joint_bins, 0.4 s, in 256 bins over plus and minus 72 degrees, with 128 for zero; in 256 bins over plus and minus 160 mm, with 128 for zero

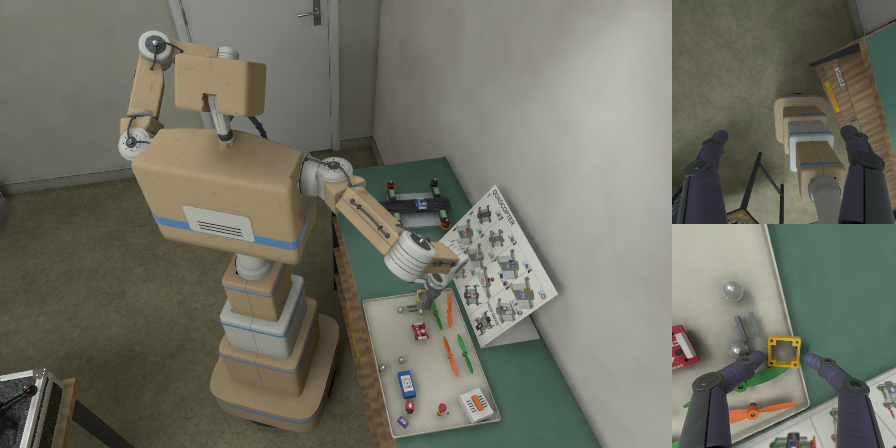R joints 91 134 -129 99 -45 8 47, 22 -578 36, 24 14 -96, 96 10 25, 44, tips 0 -30 146, 0 30 147. L joints 125 12 -117 100 -65 30 -94, 384 144 279, 0 0 -100, 0 -100 0, 126, tips 0 75 146, 0 -74 147. Torso joints 616. Base. Camera -814 -511 1293, 64 17 -75, 25 -97 -1

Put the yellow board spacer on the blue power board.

131 126 124 126 129 127 128 88 128 128 128 128 128 128 128 128 128 128 128 128 128 255 128 128 128 128 128 128 128 128 128 128
